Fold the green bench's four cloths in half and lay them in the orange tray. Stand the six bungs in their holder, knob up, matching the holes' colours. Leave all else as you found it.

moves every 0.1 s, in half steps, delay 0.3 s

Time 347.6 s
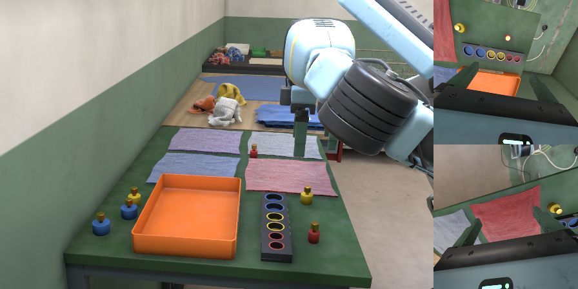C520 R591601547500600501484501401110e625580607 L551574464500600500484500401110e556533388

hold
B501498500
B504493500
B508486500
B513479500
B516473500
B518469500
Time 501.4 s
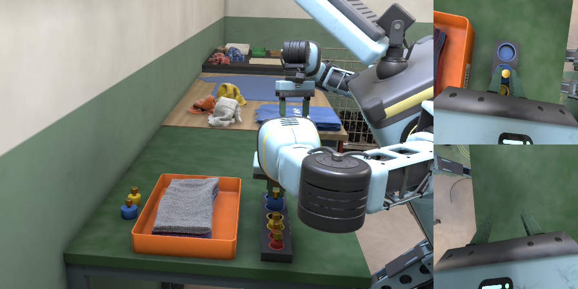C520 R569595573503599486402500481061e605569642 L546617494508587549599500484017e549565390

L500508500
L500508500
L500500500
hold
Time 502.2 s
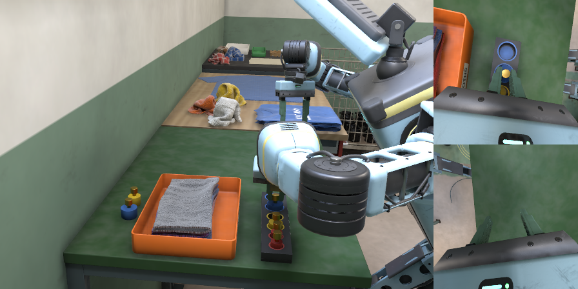C520 R569595573503599486402500481061e605569642 L546619494508587549599500484017e549566390

L500500500500500500514
hold
hold
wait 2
L500492500
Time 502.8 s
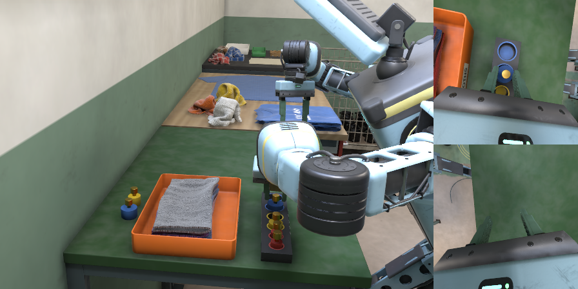C520 R569595573503599486402500481061e605569642 L546619494508587549599500484031e549566390

L500482500500500500503
L500468500
L501456502
L501464502
L500484500
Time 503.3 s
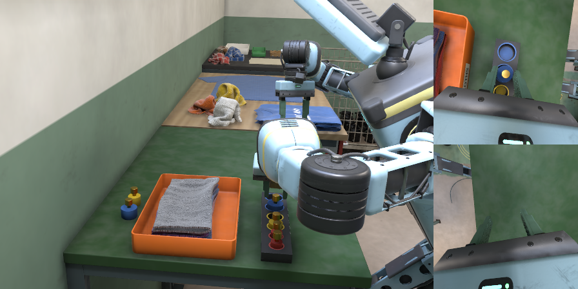C520 R569595573503599486402500481061e605569642 L546617494508587549599500484034e549565390

hold
hold
L497498500
L481490502501492502500
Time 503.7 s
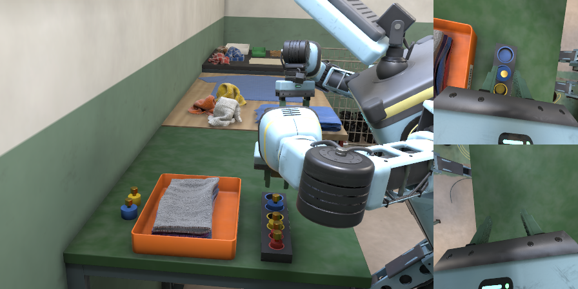C520 R569595573503599486402500481061e605569642 L546611494508587549599500484034e549562390

L461482503501484502503
L438478503500476500500
L421480507500470500500e491484515
L411486510500466500500e488484520
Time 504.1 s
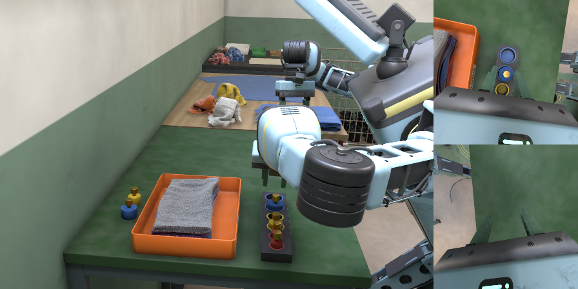C520 R569595573503599486402500481061e605569642 L543609494505587549599501488034e549562390

L408494510500466500500e486490521
L408498510500466500500e483494524
L408500510501466502500
L409500511501466502500
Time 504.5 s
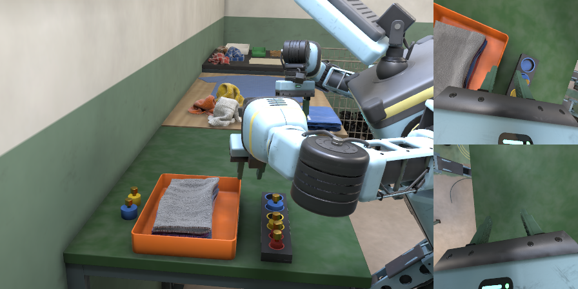C520 R569595573503599486402500481061e605569642 L526606496495587549600500510037e548559393

L409500508500466500500
L408500510500466500500
L408500510501466502500e480492542
L409500508500468503500
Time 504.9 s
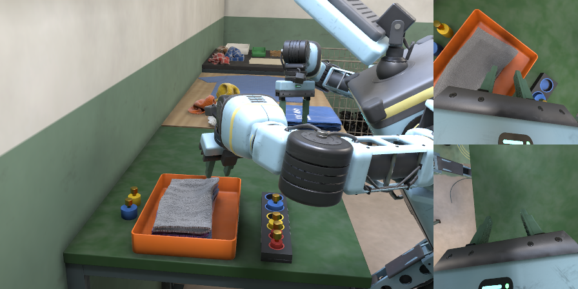C520 R569595573503599486402500481061e605569642 L507606498483587547594500534037e544559399

L409500508500468503500
L409500508500466500500
L409500508500466500500
L412504509501466502500
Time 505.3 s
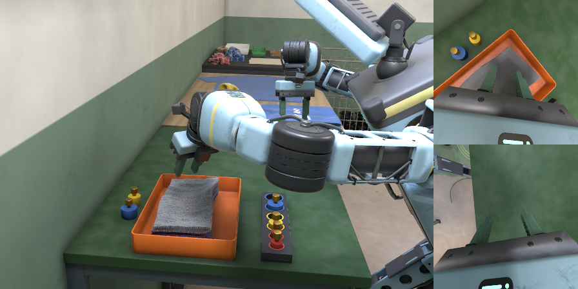C520 R569595573503599486402500481061e605569642 L487606500472587541583501556037e540558408

L417512508500468503500
L429522508498474501500
L444528507500480500500
L463528504500486500500
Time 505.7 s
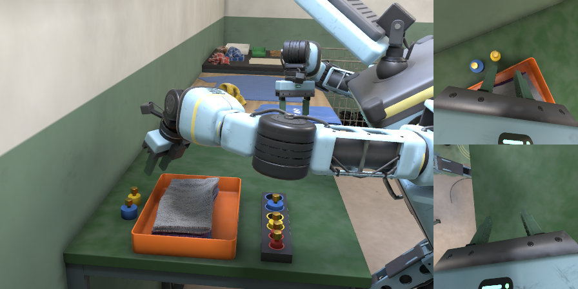C520 R569595573503599486402500481061e605569642 L468606502462586533566500575037e536558420

L477524503501492502500
L488514502
hold
L500502500
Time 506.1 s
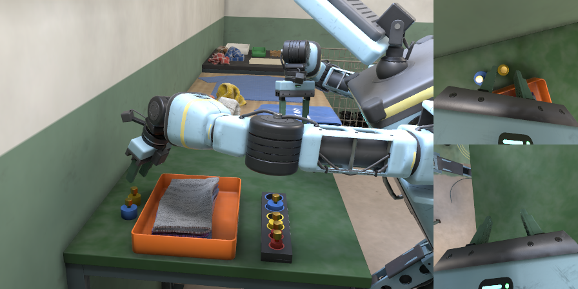C520 R569595573503599486402500481061e605569642 L457612503459587527556500583037e533562431

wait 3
L500502500
L500506500
L500512500
L498512501
